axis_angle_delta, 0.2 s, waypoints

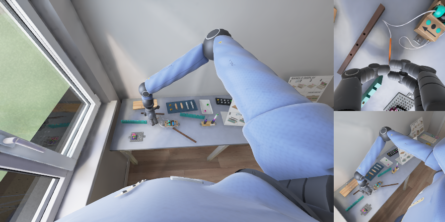R 657 75 27, 0 0 -100, -89 -46 -1, 0, tips 0 -10 158, 15 8 160, -15 7 160. Camera 133 -10 844, 61 -5 -79, -9 -100 0

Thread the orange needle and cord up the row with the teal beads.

position: -0.1 -0.1 -1.8; rotation: -0.65 -0.05 0.76 0.5; thumb: 0.0 0.5 -0.3; index: 0.0 -0.4 -0.2; middle: 0.0 -0.4 -0.2
